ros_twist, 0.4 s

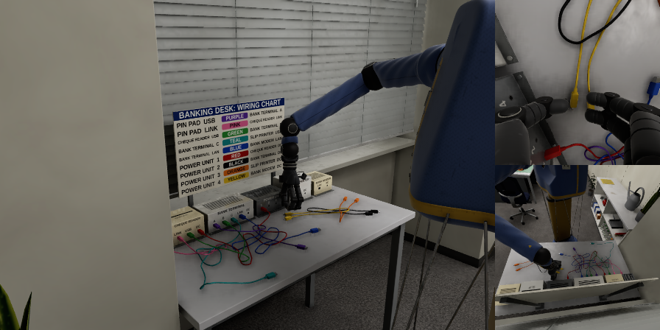R 680 -414 31, -8 18 -98, -74 65 18, 25, tips 0 -25 159, 15 23 160, -15 23 160. Camera 118 1081 721, 44 -85 -29, -89 -45 -2

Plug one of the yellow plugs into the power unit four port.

twist: {linear: {x: 0.000, y: -0.018, z: -0.064}, angular: {x: -0.05, y: 0.01, z: -0.05}}
gripper: {position: 0.026}
thumb: {thumb_x: 0.000, thumb_y: 0.000, thumb_z: 0.000}
index: {index_x: 0.000, index_y: 0.000, index_z: 0.000}
middle: {middle_x: 0.000, middle_y: 0.000, middle_z: 0.000}
